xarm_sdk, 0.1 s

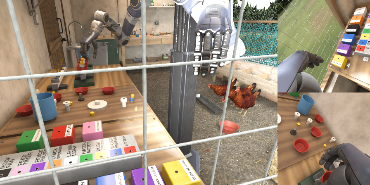R 434 -165 1029, 0 -1 -100, 94 34 0, 34, tips 15 22 124, 24 71 126, 7 71 125, -10 40 66, -22 39 60. L 322 552 1110, 0 0 -100, -77 -64 0, 96, tips 15 12 123, 21 -106 124, 4 -106 125, -13 -107 122, -28 -104 102. Base. Camera 672 876 1221, -43 -82 -38, -88 47 -2
right.set_servo_cartesian([434.1, -164.7, 1029.3, -179.9, 0.3, 109.7])
right.set_gripper_position(300)
right.move_thumb(14.7, 22.4, 124.1)
right.move_index(24.3, 71.4, 125.5)
right.move_middle(6.6, 71.2, 124.8)
right.move_ring(-10.1, 40.1, 66.1)
right.move_little(-21.7, 38.7, 59.9)
left.set_servo_cartesian([321.7, 551.7, 1110.3, 179.9, 0.1, -50.1])
left.set_gripper_position(850)
left.move_thumb(15.0, 12.0, 123.1)
left.move_index(21.1, -105.7, 124.2)
left.move_middle(4.0, -106.2, 125.3)
left.move_ring(-12.5, -106.9, 121.5)
left.move_little(-28.1, -104.4, 102.2)
base.move(0.0, 0.0, 0.0)

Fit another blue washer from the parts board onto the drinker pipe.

right.set_servo_cartesian([417.3, -100.7, 1020.8, -180.2, 0.0, 120.9])
right.set_gripper_position(302)
right.move_thumb(14.9, 22.7, 124.2)
right.move_index(24.2, 71.4, 125.5)
right.move_ring(-10.2, 40.3, 65.7)
right.move_little(-21.1, 38.8, 59.1)
left.set_servo_cartesian([321.7, 551.7, 1110.0, 179.9, 0.1, -50.1])
base.move(-0.1, 0.1, 0.0)
